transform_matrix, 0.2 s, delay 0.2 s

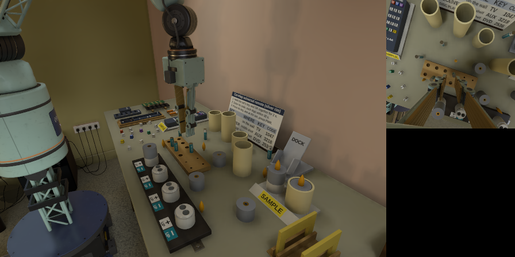R 592 -502 114, -2 0 -100, 19 -98 -1, 28. Base. Camera 324 -1138 430, 38 82 -42, 89 -44 -6
matrix: 0.982 0.188 -0.017 0.592 0.188 -0.982 0.005 -0.502 -0.016 -0.008 -1.000 0.114; gripper: 0.028
base: 0.000 0.000 0.000

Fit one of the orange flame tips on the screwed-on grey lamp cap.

matrix: 0.902 0.431 -0.001 0.651 0.431 -0.902 0.001 -0.503 0.000 -0.001 -1.000 0.088
